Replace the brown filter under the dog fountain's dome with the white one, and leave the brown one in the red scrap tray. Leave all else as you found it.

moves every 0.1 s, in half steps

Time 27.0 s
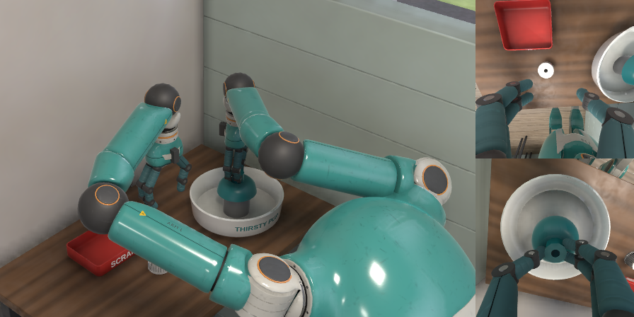C533 R504774653500600500480500402023t500479645i512520646m488519646e525715581 L465758607500600500573500568068t500543646i512458647m488458647e442716537

R499496497500390500500e498504499
R501496498498390499500
R501496498498390499500
R501496498500392500500e501498496
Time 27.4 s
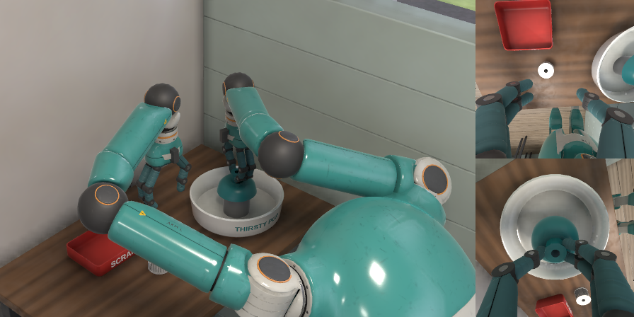C533 R504774653500600500559499419023t500479645i512520646m488519646e525715581 L465758607500600500573500568068t500543646i512458647m488458647e442716537

R501496498500392500500
R501496498500390500500
R503496499498390499500e500500500
R503496499498392499500
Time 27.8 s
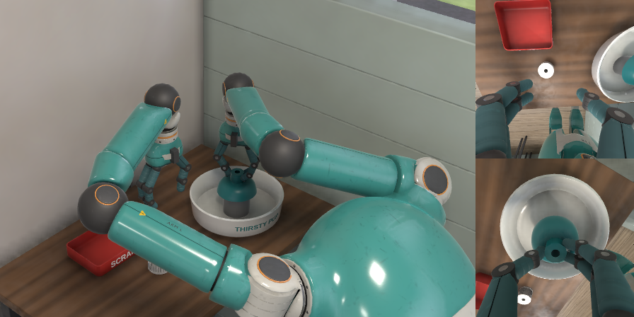C533 R504774653500600500599500488023t500479645i512520646m488519646e525714581 L465758607500600500573500568068t500543646i512458647m488458647e442716537

R503496499500392500500
R502496501499390502500e500504496
R502496501498390499500
R502496501500392500500
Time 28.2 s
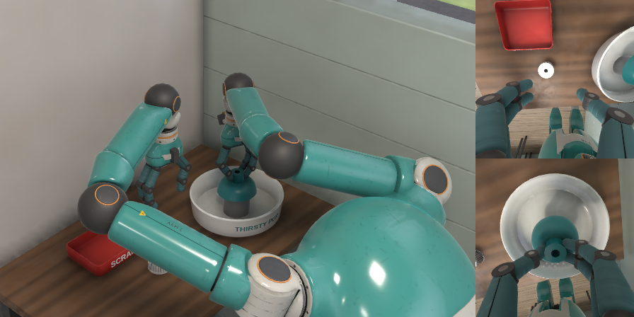C533 R504774653500600500576500565023t500479645i512520646m488519646e525715581 L465758607500600500573500568068t500543646i512458647m488458647e442716537

R502496501500402500500
R502496501500416500500
R502498501498436499500
R502498501498454499500
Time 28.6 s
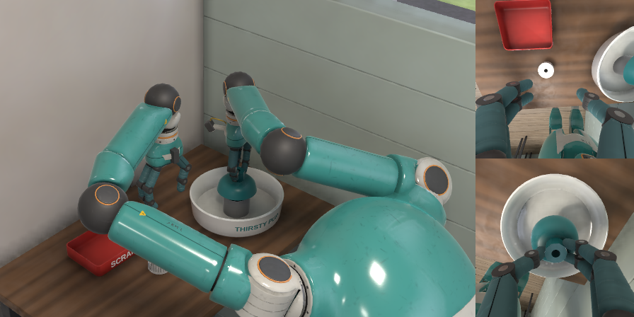C533 R504773653500600500523500597023t500480645i512520646m488519646e526712581 L465758607500600500573500568068t500543646i512458647m488458647e442716537

R500496500500470500500
R500494500500484500500
R500496500500492500500
hold
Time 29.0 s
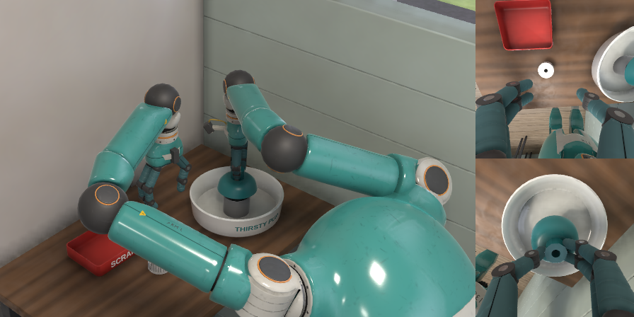C533 R504772653500600500507500600023t500480645i512520646m488519646e526711581 L465758607500600500573500568068t500543646i512458647m488458647e442716537

R500500500
hold
R500496500500502500500
R500482500500504500500
R500464500500508500500t500523490i500482493m500483493 L501500503
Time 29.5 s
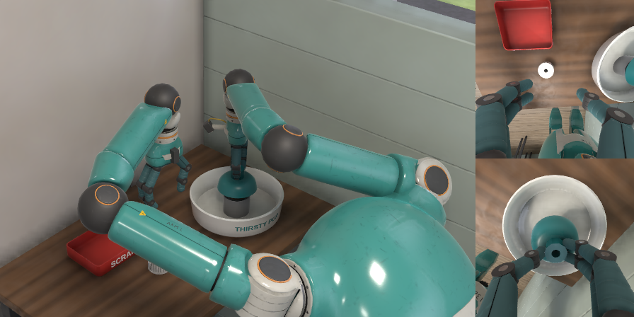C533 R504770653500600500508500600023t500480645i512520646m488519646e526711581 L465758607500600500573500568068t500543646i512458647m488458647e442716537

R509446499500516500500 L513502516
R522438500500522500500 L528504532
R549456500500526500500 L546508554
R577482500500530500500 L558510572
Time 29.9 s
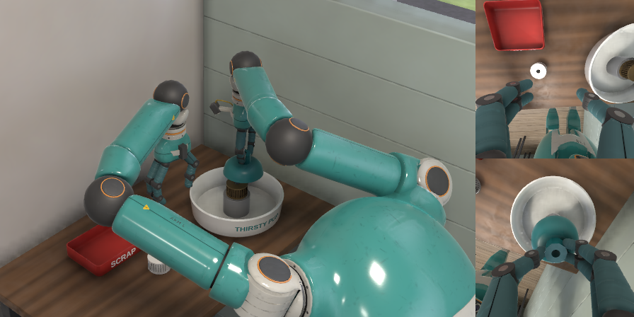C533 R510759653500600500523500597023t500480645i512520646m488519646e528706580 L470759614500600500573500568068t500543646i512458647m488458647e445716545

R591494498500534500500 L566512579
R596498496500534500500 L567512581
R598498497500534500500e504498491 L567512581e561496581
R598500497501534498500e501500498 L567512581
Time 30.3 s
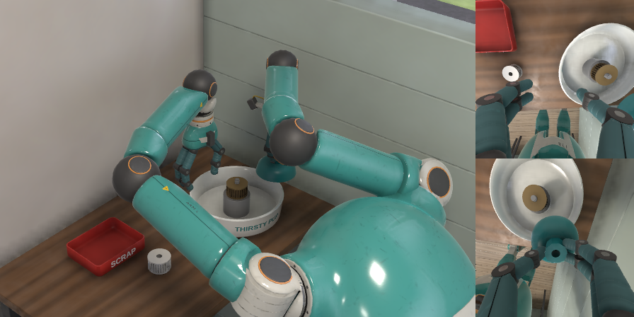C533 R530759652499600500548500588023t500480645i512520646m488519646e530705577 L485761631500600500573500568068t500543646i512458647m488458647e457717563

R593500497501532498500e500496504 L567510581
R584498498500528500500 L566512579
R563500498498522499500 L560518572
R543500499499516497500 L550526560
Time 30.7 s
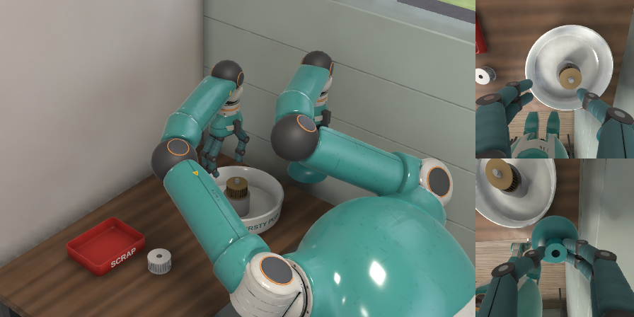C533 R548759652499600500565501576022t500480645i512520646m488519646e530703579 L500764648500600499573500568068t500543646i512458647m488458647e474718579

R522500500501508498500 L529532537
L511534515
L501522503
hold
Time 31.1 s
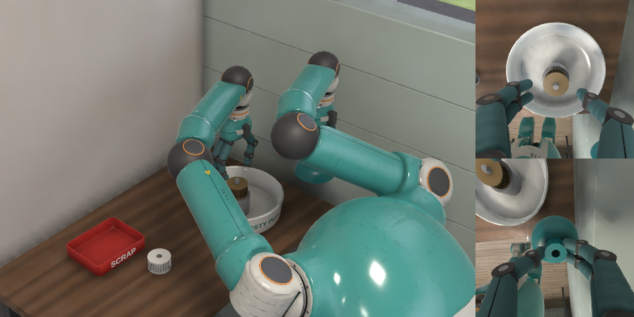C533 R551759652500600500568500573022t500480645i512520646m488519646e530703579 L504771653500600500573500568068t500543646i512458647m488458647e479722583

hold
hold
L502514501t500499500i500501500m500501500
L504532500t500496500i500503500m500503500
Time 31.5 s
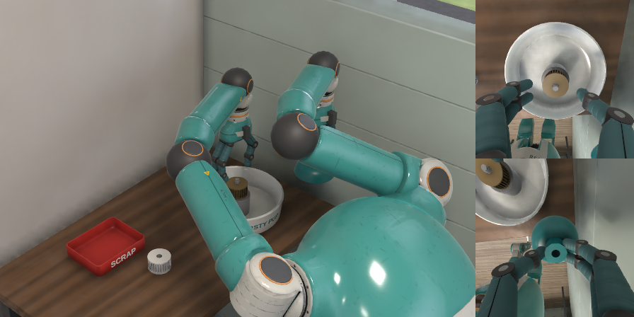C533 R551759652500600500568500573022t500480645i512520646m488519646e530703579 L504773653500600500573500568067t500543646i512458647m488458647e478722583

R500500500 L506546496t500500499i500501500m500501500
L506550496t500500499
L503544497t500501500
L503534499
